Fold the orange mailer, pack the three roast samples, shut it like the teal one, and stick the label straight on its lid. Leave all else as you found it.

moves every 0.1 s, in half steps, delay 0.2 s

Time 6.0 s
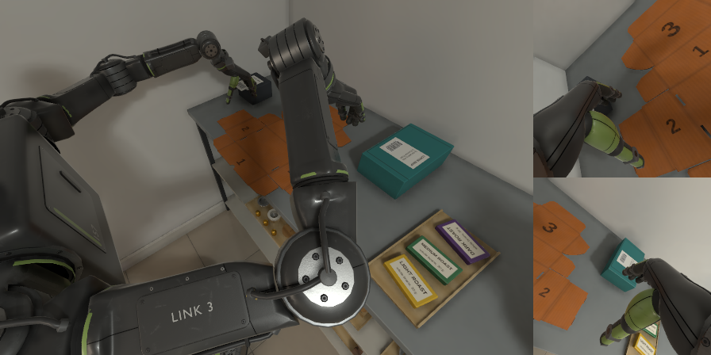C549 R527588357501600500581499559096t515488623i521606624m504606625r487607622l472604602e508570272 L464627460489599492419486443096t515512623i521394624m504394625r487393622l472396602e380583421

hold
L499496496
L500494494
hold
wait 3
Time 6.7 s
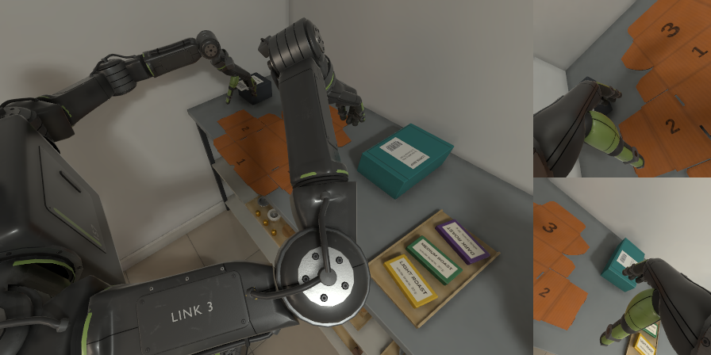C549 R527588357501600500581499559096t515488623i521606624m504606625r487607622l472604602e508570272 L464627460489599492419486443096t515512623i521394624m504394625r487393622l472396602e380583421

R497500497501500502500
R494504498504500507500
R490508499505500512500
R484510500508500517500
R477512500510500523500e503512488
R475514500511502528500e504510486
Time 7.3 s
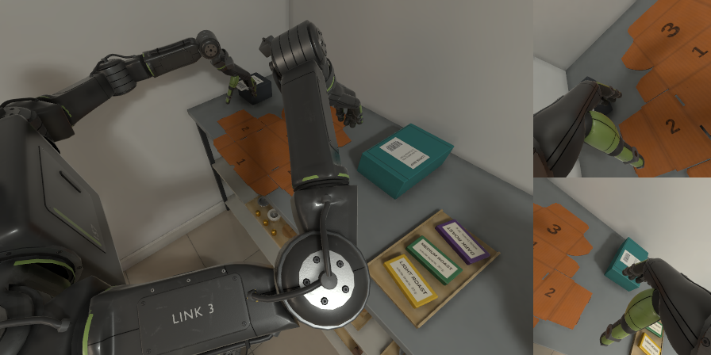C549 R526589357496600502581502559096t515488623i521606624m504606625r487607622l472604602e509571272 L464627460489599492419486443096t515512623i521394624m504394625r487393622l472396602e380582421

R471514501514504533500e503514488
R465512501517504538500e503524482
R459504499517504544500e502524484
R457502499518506548500e502526478
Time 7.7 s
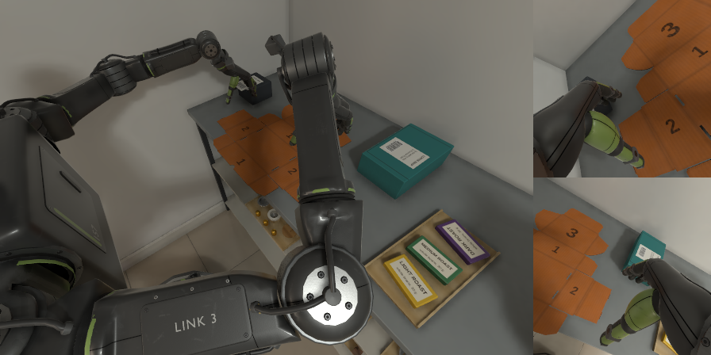C549 R519593359476596511580513558096t515488623i521606624m504606625r487607622l472604602e509574269 L464627460488599491419486443096t515512623i521394624m504394625r487393622l472396602e380583421

R455496498521508555500e502526478
R456486494520510559500e500530475
R456478493520510563500e499532471
R461468490521512570500e499532467
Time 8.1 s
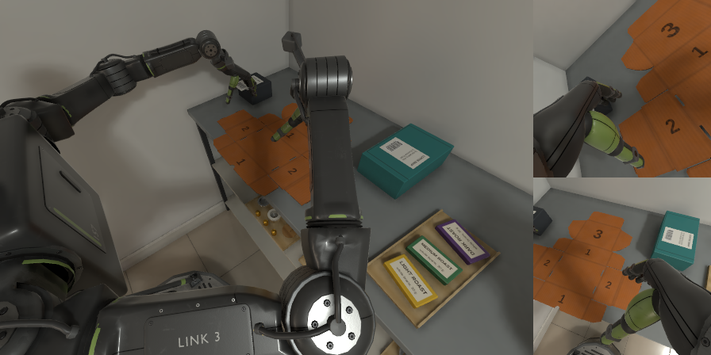C549 R509593360444579526574533558096t515488623i521606624m504606625r487607622l472604602e510580264 L464627460489599492419486443096t515512623i521394624m504394625r487393622l472396602e380582421

R469456485518514573500e497532466
R476444481517514577500e496532470
R487436478517514583500e494532467
R499426479516516587500e493530465
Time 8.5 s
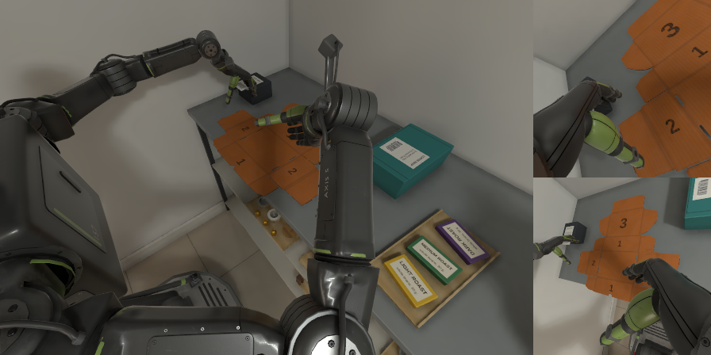C549 R499585359417537542556558559096t515488623i521606624m504606625r487607622l472604602e509587257 L464627460489599492419486443096t515512623i521394624m504394625r487393622l472396602e380583421

R512412485514518595500e493526473
R526402495511520606500e494522484
R545396510506518619500e495516497
R564402523500516631500e497512512
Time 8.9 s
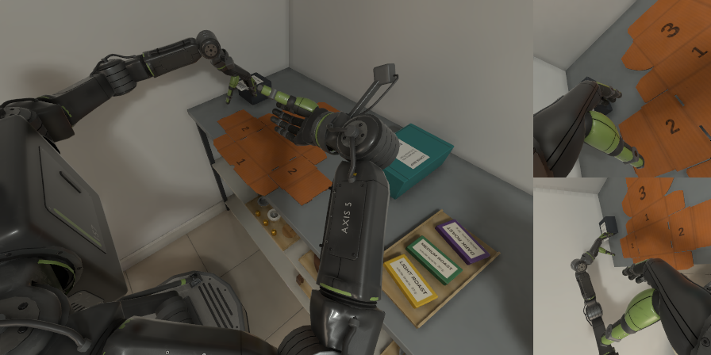C549 R499566356420474554518575563096t515488623i521606624m504606625r487607622l472604602e508593249 L464627460489599492419486443096t515512623i521394624m504394625r487393622l472396602e380583421

R578418533499512636500e498510522
R587444538496506640500e499508527
R591472539494498639500e500504531
R589498538494494641500
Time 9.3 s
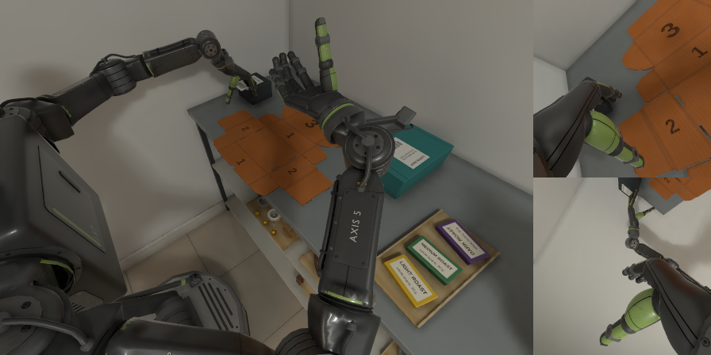C549 R515543360483421559457560567096t515488623i521606624m504606625r487607622l472604602e507595250 L464627460489599492419486443096t515512623i521394624m504394625r487393622l472396602e380582421

R578522539494492639500
R557540544493490635500
R529550547489490625500
R495548548487492610500
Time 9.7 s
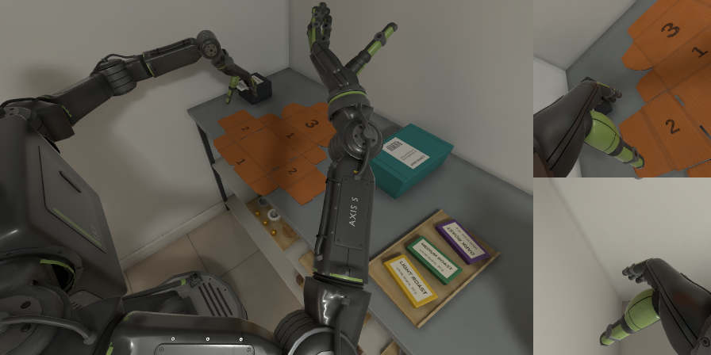C549 R537543369558447563424492564096t515488623i521606624m504606625r487607622l472604602e507596256 L464627460488599492419486443096t515512623i521394624m504394625r487393622l472396602e380582421

R471546546484494597500e507462529
R458548541481498586500e508452525
R463556530479508579500e506452524
R477570525476516574500e501462533
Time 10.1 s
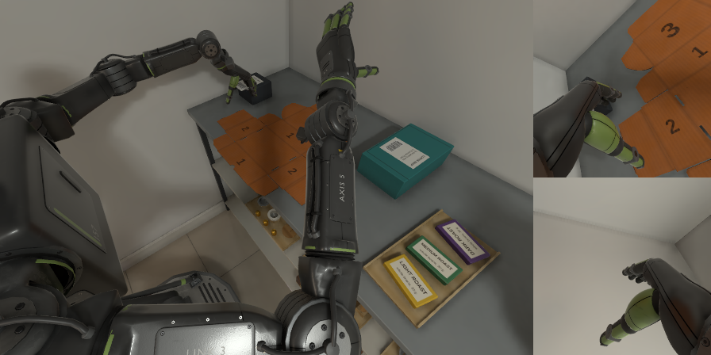C549 R540557380572513568451439563096t515488623i521606624m504606625r487607622l472604602e508591262 L464627460488599492419486443096t515512623i521394624m504394625r487393622l472396602e380582421

R495584519475524570500e497474543
R509600513473532569500e493488544
R514608508472536565500e489494549
R510610501471538561500e486500552
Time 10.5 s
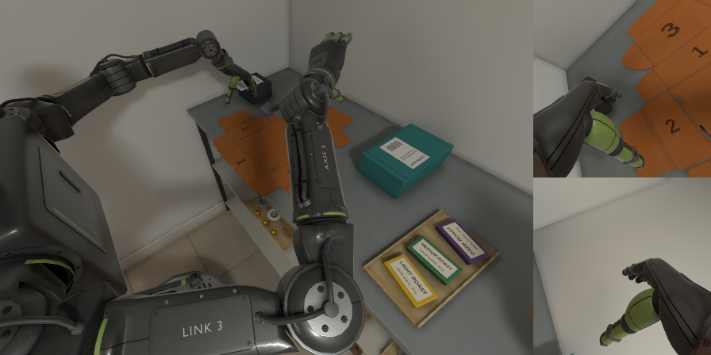C549 R535575386557561554498435576096t515488623i521606624m504606625r487607622l472604602e509583269 L464627460489599492419486443096t515512623i521394624m504394625r487393622l472396602e380583421

R502604494473538555500e484506554
R492596490475536549500e483508549
R485584486474534543500e482506545
R480572482476530537500e483504541
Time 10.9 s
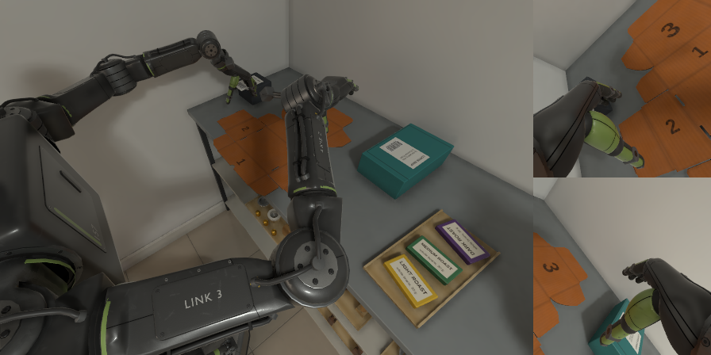C549 R536600386531591526546461580096t515488623i521606624m504606625r487607622l472604602e506583279 L464627460489599492419486443096t515512623i521394624m504394625r487393622l472396602e380583421

R478560482479528532500
R478548482480524528500
R477538484482520522500
R479528486485516517500
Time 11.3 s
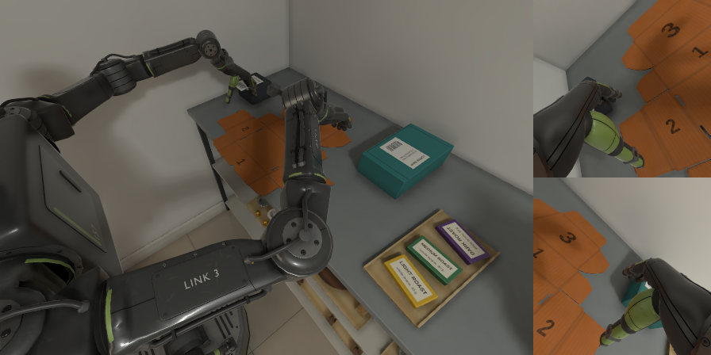C549 R531618382506600505571492570096t515488623i521606624m504606625r487607622l472604602e503584287 L464627460489599492419486443096t515512623i521394624m504394625r487393622l472396602e380582421

R483522487488512513500
R488514491494508509500
R494506492497506505500
hold
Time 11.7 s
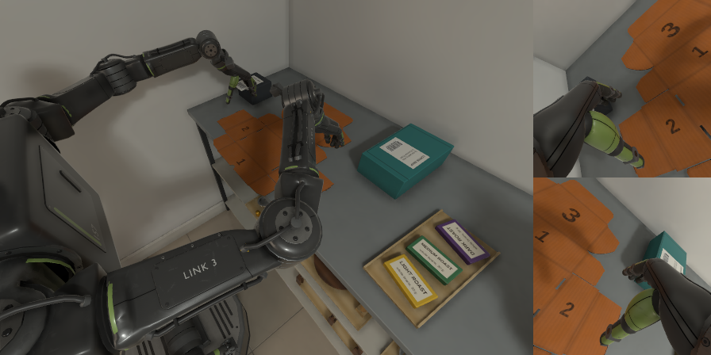C549 R526625379491599493579511560096t515488623i521606624m504606625r487607622l472604602e500585292 L464627460489599492419486443096t515512623i521394624m504394625r487393622l472396602e380582421

R499498498
hold
hold
hold
hold
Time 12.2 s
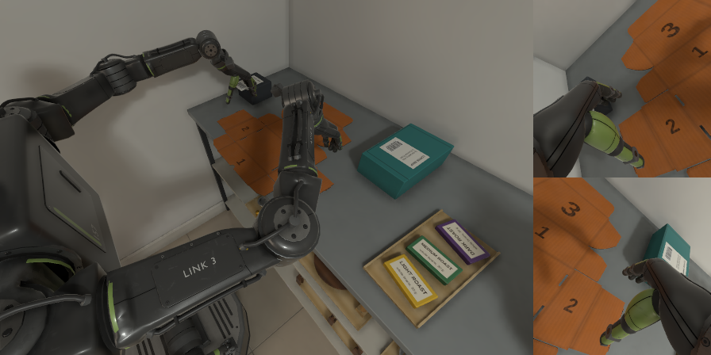C549 R525626378488599492581514557096t515488623i521606624m504606625r487607622l472604602e500586293 L464627460489599492419486443096t515512623i521394624m504394625r487393622l472396602e380582421

R499496496
R500496494
R500496494
hold
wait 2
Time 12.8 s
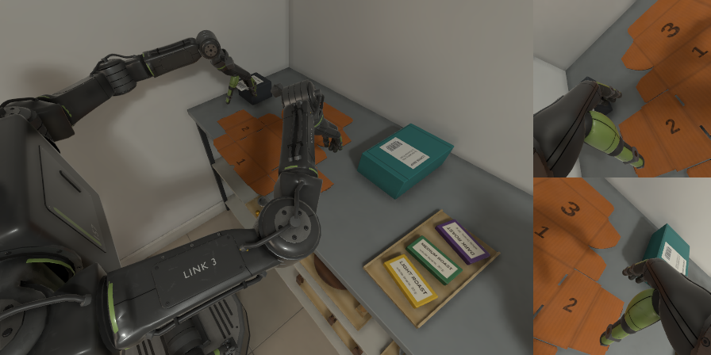C549 R525626378489599492581514557096t515488623i521606624m504606625r487607622l472604602e500586292 L464627460489599492419486443096t515512623i521394624m504394625r487393622l472396602e380582421

Lr500501500
Li501500500m501500500r500518501l500505503
Li502500500r501547490l503533506
Li502500500m502500500r502562461l507560489
Lr502544450l507557460
Lr501518457l502530454
Lr501503480l501506472
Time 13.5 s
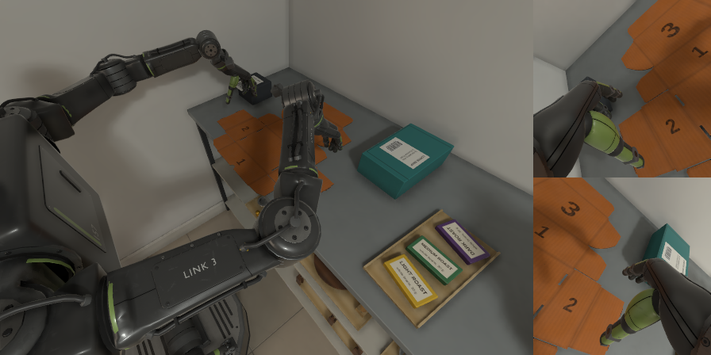C549 R525626378489599492581514557096t515488623i521606624m504606625r487607622l472604602e500586292 L464627460489599492419486443096t515512623i523395624m505394625r488442610l476431608e380582421

hold
Lr500500498l501500498
Rr500499500 Ll501500498
Ri501500500m501500500r500482501l500495503
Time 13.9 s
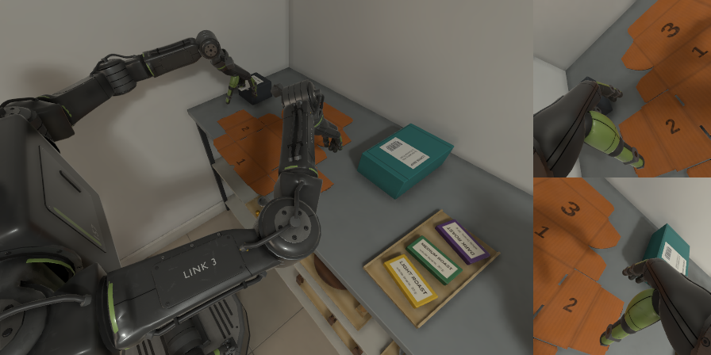C549 R525626378489599492581514557096t515488623i521606624m504606625r487607622l472604602e500586292 L464627460489599492419486443096t515512623i523394624m506394625r490460567l479462563e380582421

Ri502500500r501452490l503467506 Ll501500498
Ri502500500m502500500r502438461l507440489 Ll500500498
Rr502456449l507443460
Rl502470455 Ll500499499
Rr501498481l500496471
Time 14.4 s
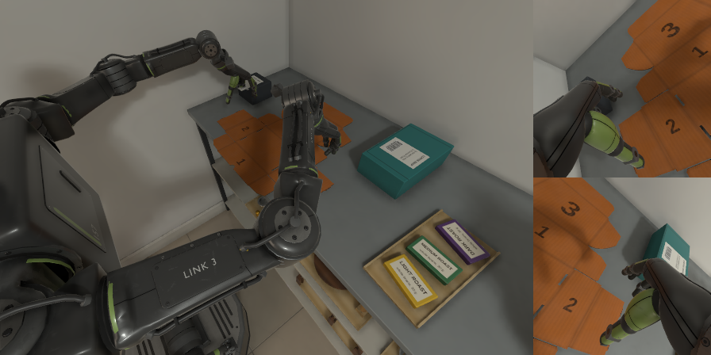C549 R525626378489599492581514557096t515488623i523605624m505606625r488557610l476569608e500586292 L464627460489599492419486443096t515512623i523394624m506394625r490460566l479462561e380582421

Rl501501489
R499500498r500500495l501500495 L499500498
R499524498 L499522496
R499554498e496522499 L499546496
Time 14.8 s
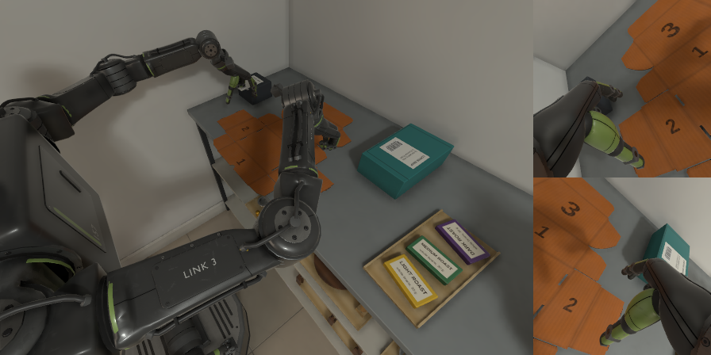C549 R525626378489599492581514557096t515488623i523606624m506606625r490540569l478539562e500586292 L464627460489599492419486443096t515512623i523394624m506394625r490460566l479461560e380582421

R497568497e494530500 L499560496
R499566498e491532502 L501560496
R496560499e491528504 L501552496
R497552497 L499546496
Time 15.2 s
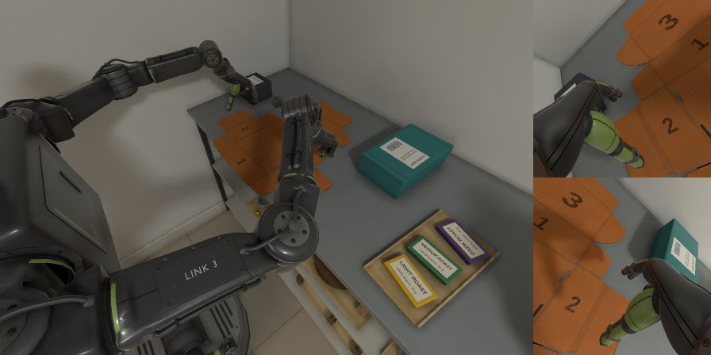C549 R525636378489599492581514557096t515488623i523606624m506606625r490540566l479539559e499590292 L464636460488599491419486443096t515512623i523394624m506394625r490460566l479461560e380586421

R499540498 L497538495
R499530498 L499530496
R501516496 L499516498
R499512496
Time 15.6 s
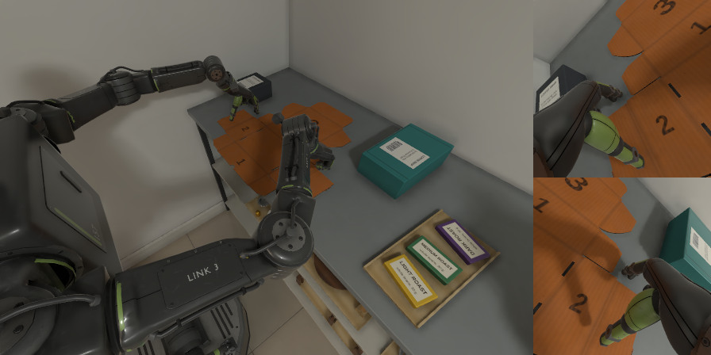C549 R525648378488599492581514557096t515488623i523606624m506606625r490540566l479539559e498596292 L464647460488599491419486443096t515512623i523394624m506394625r490460566l479461560e380591420

L499508498499500502500
Lm500499501
R497510495m501502501
R487506493 L498504483
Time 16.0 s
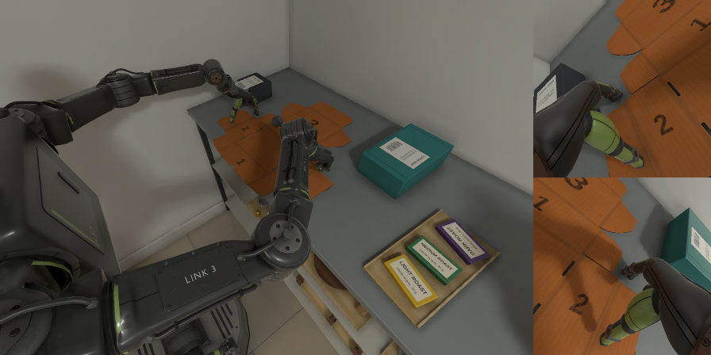C549 R525649379490599493581512558096t515488623i523606624m506605625r490540566l479539559e497596292 L465648460490599493419488442096t515512623i523394624m506394625r490460566l479461560e380592420

R476500488 L496500468
R469500469m502500501 L489500447m502499500
R469500444m502497501 L481498433
R474500427m501495501 L475498423m502503501
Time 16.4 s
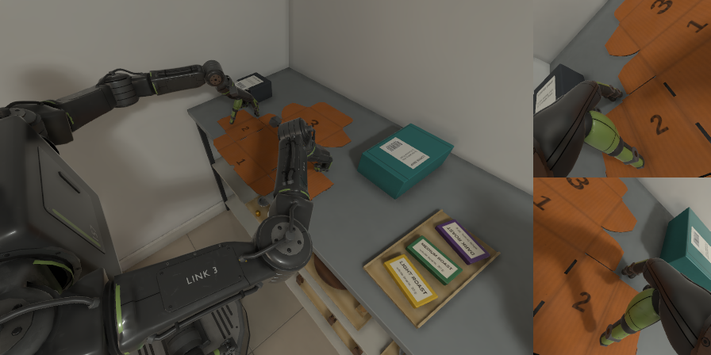C549 R523649378490599493581512557096t515488623i523606624m506610625r490540566l479539559e498597291 L465648457490599493419488442096t515512623i523394624m505391625r490460566l479461560e378592420

R479500422497498503500i501500500m500495501 L478498420498500501500i501500500
R484500421m499495501e520502431 L482498421m501504501
R488500422m499496501e517502430 L488500422
R493502426m499496501e514500433 L492500428m501503500
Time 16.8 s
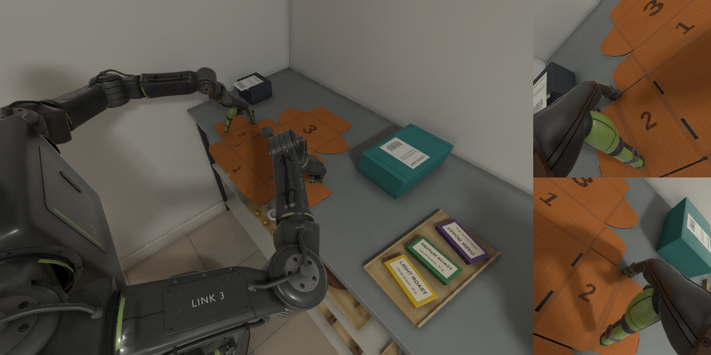C549 R517648365490599493581512558096t515488623i523606624m508609625r490540566l479539559e503600277 L460648442490599493420487442096t515512623i523394624m506391625r490460566l479461560e370592421

R499502434 L497498435
R504496445m499497500 L499494448e504496501
R507490456m498497500 L503488464
R515472473499500502500m499499500 L505468491m500501500
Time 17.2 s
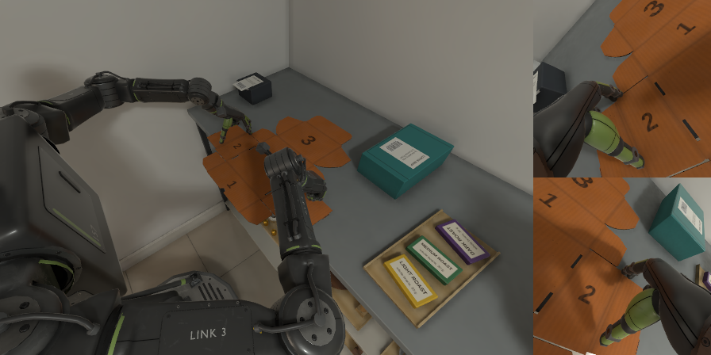C549 R515648350490599492580513558096t515488623i524606624m507606626r490540566l479539559e506600263 L458648427489599493420487442096t515512623i524394624m507394625r490460566l479461560e367593421

R520456487m500502500 L503454511m499499500
R514464495 L500464515
R505484497
hold
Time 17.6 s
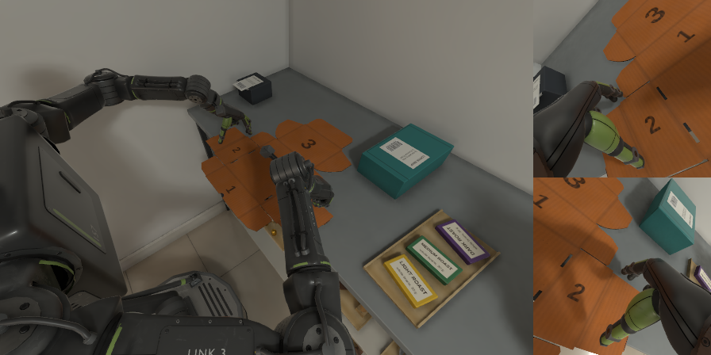C549 R518643344489599492580514558096t515488623i524606624m506604626r490540566l479539559e507597257 L459643424489599492420486442096t515512623i524394624m507395625r490460566l479461560e368590421

hold
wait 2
R513486506517500515500 L512502454502516494500t500490501i500514501m500510499
R526474511534500530500 L525506407505532489500t500488501i500516501m500511499
R533472509539500533500 L530508386506538487500t500487501i500513501m500512500
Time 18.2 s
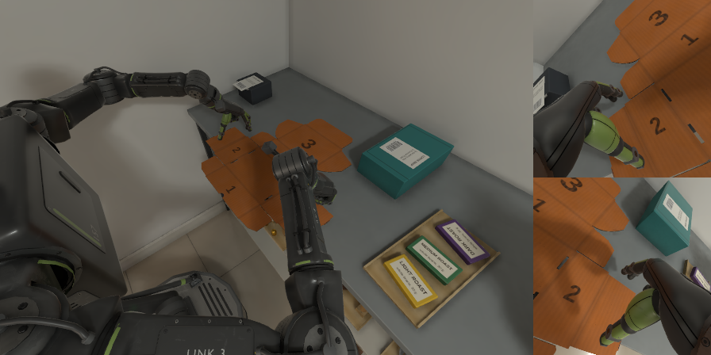C549 R519641344489599492580514558096t515488623i524606624m506606626r490540566l479539559e507596257 L459641425489599492420486442096t515512623i524394624m506394626r490460566l479461560e368590421

R532472511539500533500 L530506388506538487500t500488500i500505500m500512501
R532472513541500534500 L526512401505534489500t500494500i500505500m500506501e524518494
R531472515541502534500 L522518419505528489500t500495500m500505500e522518494
R529472514539502533500 L513526443505520489500t500496500i500501500e512520493
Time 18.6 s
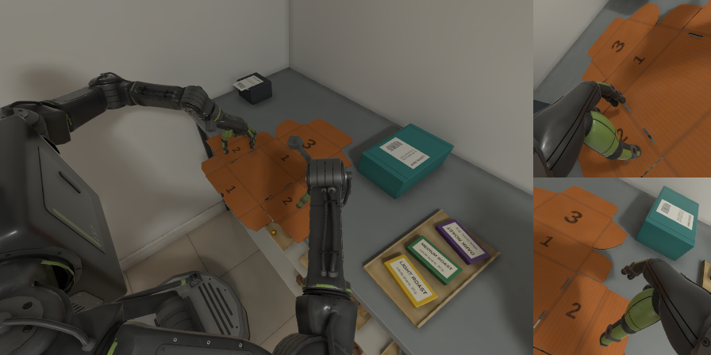C549 R524636348466593517576516563096t515488623i524606624m506606626r490540566l479539559e506598250 L465643404496600498406496465073t515497624i524410626m506408625r490460566l479461560e371594420

R527474514537500533500 L502528468507512487500t500488500i499504500m500506499r500500498l500500498
R524478512534500528500 L496518484513504481500t500496500i500503500m500502500r500500499l500500499
R518484509527502522500 L492504492520500472500t500502500i500501500l501500500
R511488505517502515500 L489500493523500467500t501504500r500500501l501500501
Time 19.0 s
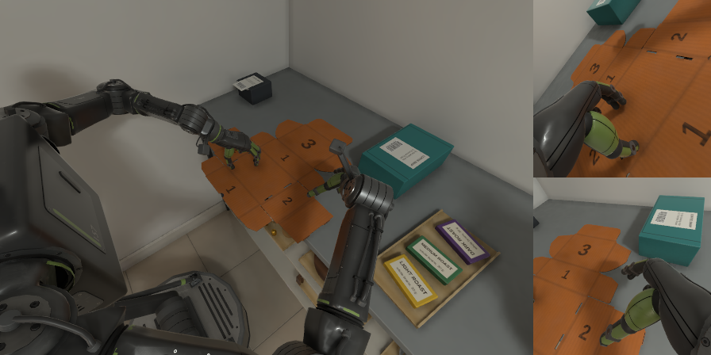C549 R531630352446573542572515567096t515488623i524606624m506606626r490540566l479539559e504603248 L468649391505600503402505480061t515490624i524414625m506414625r490460566l479461559e373598419

R505492503508500508500 L487500493523500467500t501504500m500499500
R501496502503500503500 L487502493523500467500t501504500i500499500
R497500503501498502500 L489502495525498467500t501504500
R487508517500492506500 L491502495519498474500
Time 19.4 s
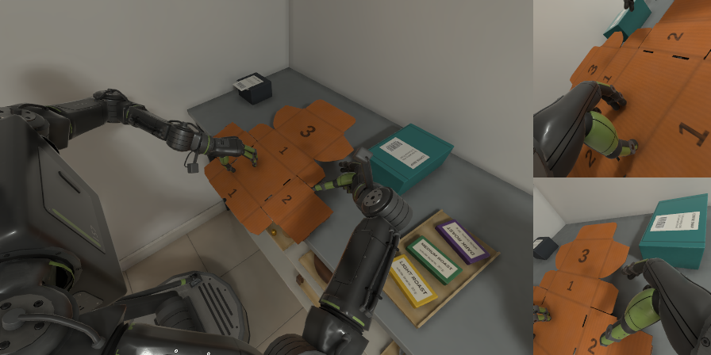C549 R534627354438559552571514569096t515488623i524606624m506606626r490540566l479539559e503606250 L468649390527595519406530484060t514490624i524415625m506415625r490460566l479461559e366605417

R478514538503484513500 L493502496513500481500
R468522560507480520500 Lt501502500
R460524574512482526500 L499502504503500497500
R456520579522492527500
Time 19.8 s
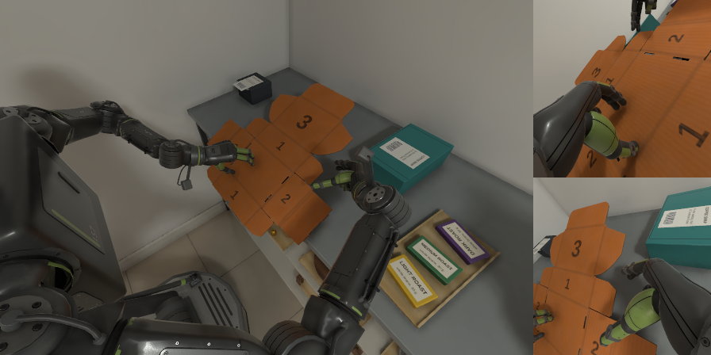C549 R531628358431554549566517574096t515488623i524606624m506606626r490540566l479539559e503607257 L467648389544584531414549489063t515493624i524415625m506414625r490460566l479461560e360611413

R460514572529502524500e470530560 L499500504497498503500e507492506
R469508546523504516500e476524535 L501498502491498512500e515480512
R482500520514502508500e486514515 L505498503484500521500t499500500
R491496502508500500500e493508504 L509496505480500528500t499499500
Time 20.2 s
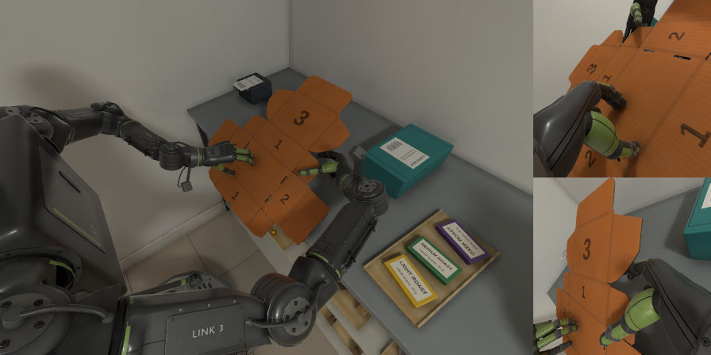C549 R522632375419532550556516581096t515488623i524606624m506606626r490540566l479539559e497612275 L467649390544584531414549489064t516494624i524415625m506414625r490460566l479461560e360611413

R491496494503496497500i499500500e498504499 L509498506477500531500t499498500
R492492492503496497500e501500496 L509502506475500533500
R492494492503496497500 L508506508474500535500m500498501
R494492492503496497500 L508510508476500537500m500497502
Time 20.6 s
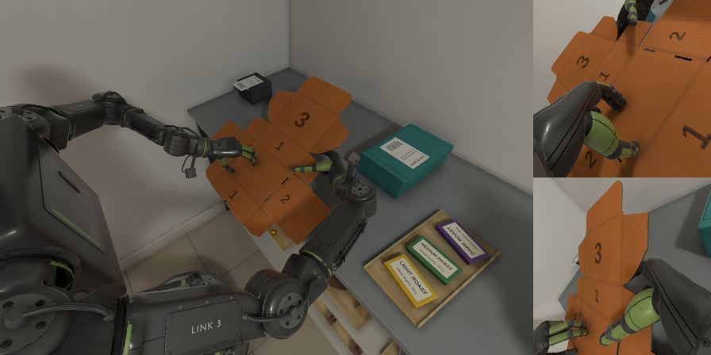C549 R520632377418526551556512582096t515488623i524606624m506606626r490540566l479539559e495615276 L468648390527594519406530483063t515493624i524415625m506416624r490460566l479461560e366604417

R494492492501494496500 L506518508481502539500m500496502
R494488492498492493500i501499500 L503518503500506531500i500498500m500495502
R490482489495488488500 L500518500520510520500i500498500
R484476481489478478500 L497514497530512510500i500498500m501494501
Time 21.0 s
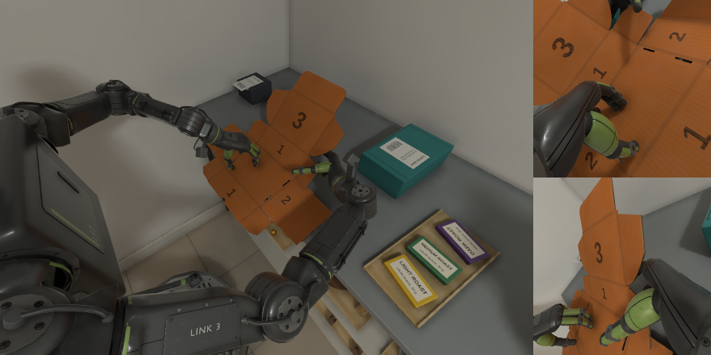C549 R518632375417527549553510584096t515488623i523606624m506606626r490540566l479539559e495615275 L469648391504600503402504482061t515492624i524416625m506417624r490460566l479461560e374597419

R480470474486470467500i502499501 L493514494537512508500
R476472473489468462500i502497501 L495512495540512506500m500501500
R476482473492468461500 L495510495540514504500i501499501
R476490475496468460500 L495510497540514504500m499503499
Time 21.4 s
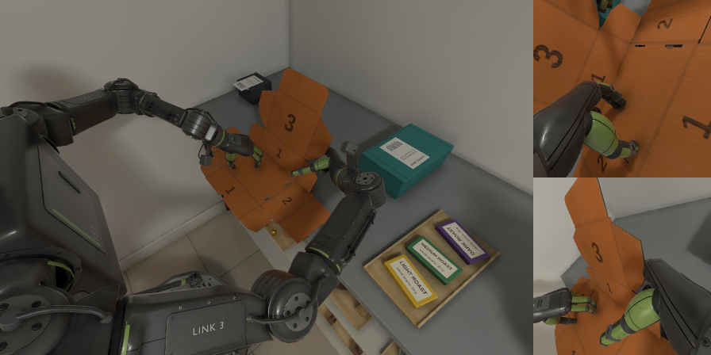C549 R516628371416543534541509591096t515488623i523607623m506606626r490540566l479539559e499609275 L469649391497597523401499490064t515492624i523414625m507411626r490460566l479461560e381597418

R476494475501468459500i500496501 L497510497540514504500m500502499
R477498477503470459500i499494502 L496512499540514504500
R477504477501472459500i499492503 L494512498540512504500
R475506477499472456500i499491503 L494512500538512504500e527504491
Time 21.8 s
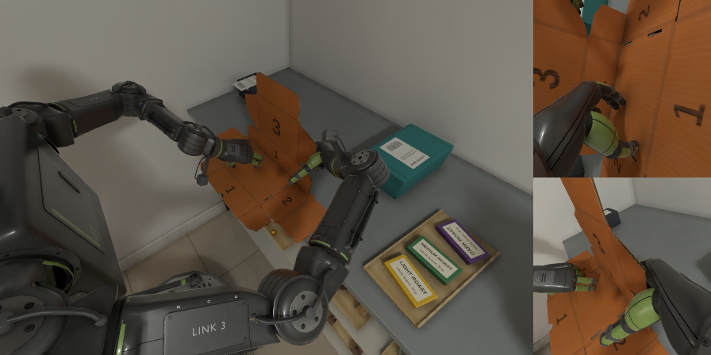C549 R511626365427568513520503598096t515488623i525607624m506606626r490540566l479539559e502604273 L469649391501586550400501501063t515492624i523414626m506414625r490460566l479461560e386598416

R473508478501472457500 L496512501538512504500i502499500
R469514477503474459500e507494473 L495510503534510505500
R469520475502478461500 L495510503528508505500
R478516482501486473500 L495510503519506505500i503500500
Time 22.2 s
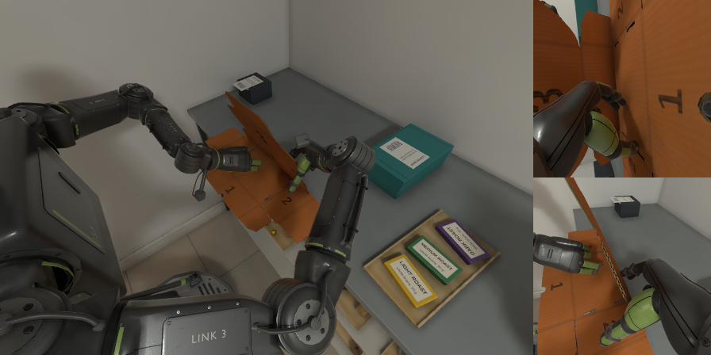C549 R507628359452587500499499600096t515488623i524601626m506606626r490540566l479539559e504603269 L469649391507569572401499511063t515492624i522414626m506415625r490460566l479461560e391599415

R487508493499496487500i499497500
R495502497 L497508503503500503500
Li504501500
R498498501499498502500 L495508503i504501501
